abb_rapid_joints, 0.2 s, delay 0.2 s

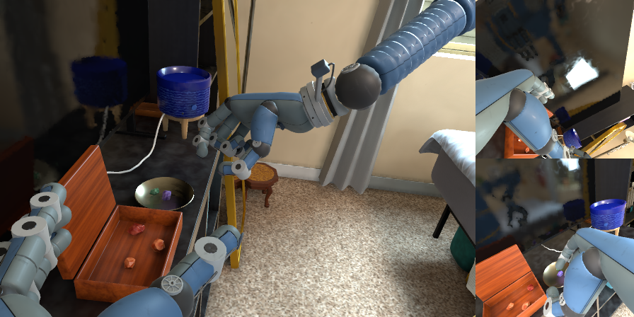R joints 97 22 64 111 22 41 -32, 652 159 140, 2 71 -70, 100 -3 0, 30, tips 29 36 180, 29 115 182, 11 70 120, -19 64 107. L joints 148 57 -50 140 -84 92 70, 421 434 269, 63 -78 5, -78 -63 1, 154, tips 26 17 196, 37 -167 199, 7 -168 200, -22 -169 194. Torso joints 240. Camera 151 555 517, 64 -59 -49, -64 -77 10
T_ROB_R: MoveAbsJ [97.3,22.0,63.6,110.5,22.5,40.9,-31.7], vmax, fine, tool0;
T_ROB_R: g_MoveTo 30.3;
T_ROB_R: Set_thumb [28.6,36.1,179.7];
T_ROB_R: Set_index [29.5,114.5,182.1];
T_ROB_R: Set_middle [10.9,70.1,119.7];
T_ROB_R: Set_ring [-18.7,64.5,106.8];
T_ROB_L: MoveAbsJ [147.5,57.0,-49.7,139.7,-83.8,92.1,69.7], vmax, fine, tool0;
T_ROB_L: g_MoveTo 153.6;
T_ROB_L: Set_thumb [26.4,17.3,196.4];
T_ROB_L: Set_index [37.1,-167.0,198.5];
T_ROB_L: Set_middle [7.0,-167.6,199.6];
T_ROB_L: Set_ring [-22.1,-168.6,193.6];
Set_torso [239.5];

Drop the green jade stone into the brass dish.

Stop;
